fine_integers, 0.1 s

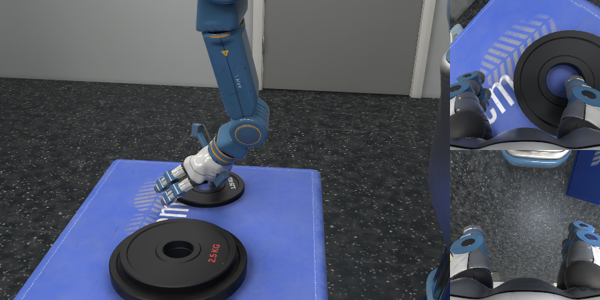R 447 -56 699, 0 0 -100, 0 100 0, 115, tips 0 -72 116, 15 70 117, -15 70 117. L 276 595 433, 24 58 -78, 79 -59 -19, 112, tips 0 69 116, 15 -65 117, -15 -65 117. Camera -691 357 973, 89 15 -42, 17 -99 -1
44703,-5569,69907,-1,-31415,-4,11460,0,-7163,11576,1528,7044,11744,-1529,7044,11744,27581,59522,43280,-23632,-10903,-6674,11155,0,6901,11560,1521,-6521,11722,-1519,-6506,11722

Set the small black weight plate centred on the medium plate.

44728,-5542,69894,-1,-31414,-1,11460,0,-7162,11576,1528,7043,11744,-1529,7043,11744,28335,55092,42751,-23691,-10859,-6415,11442,0,7195,11398,1521,-6553,11713,-1519,-6539,11712
